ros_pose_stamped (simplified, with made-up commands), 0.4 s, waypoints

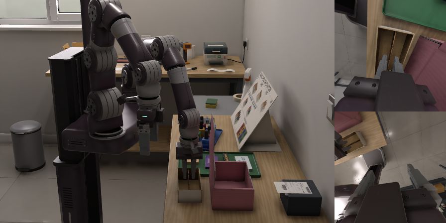R 259 -360 290, 0 0 -100, 0 -100 0, 94. L 344 -120 67, 1 0 -100, 98 20 1, 20. Base. Camera 558 -1494 821, -20 92 -34, 98 21 -1
right_pose: {position: {x: 0.2585, y: -0.3601, z: 0.2900}, orientation: {x: -1.000, y: 0.000, z: 0.001, w: 0.000}}
right_gripper: {position: 0.0940}
left_pose: {position: {x: 0.3441, y: -0.1197, z: 0.0666}, orientation: {x: 0.633, y: 0.774, z: 0.003, w: 0.004}}
left_gripper: {position: 0.0200}
base: {forward: 0.0000, left: 0.0000, turn_left: 0.000}

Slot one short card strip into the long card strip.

right_pose: {position: {x: 0.2583, y: -0.3597, z: 0.2901}, orientation: {x: -1.000, y: 0.000, z: 0.000, w: -0.001}}
left_pose: {position: {x: 0.3106, y: 0.0196, z: 0.0914}, orientation: {x: 0.636, y: 0.772, z: 0.002, w: 0.004}}
